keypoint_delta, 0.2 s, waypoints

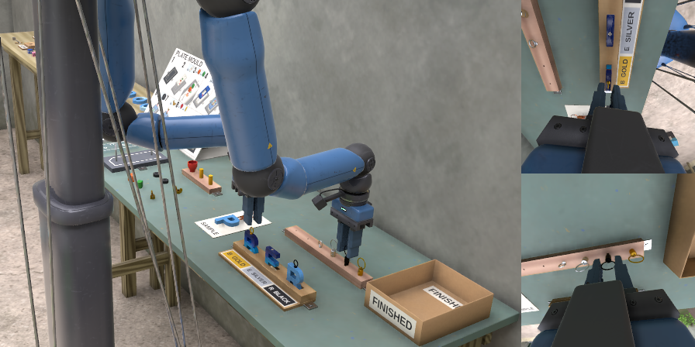R 240 797 1477, 0 100 0, 55 0 -84, 25. L 17 752 1528, 0 100 0, -91 0 -41, 14. Base. Camera 860, 2 38 92, 100 -5 0

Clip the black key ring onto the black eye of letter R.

R499471499514500478486500520 L500500500 B500500500
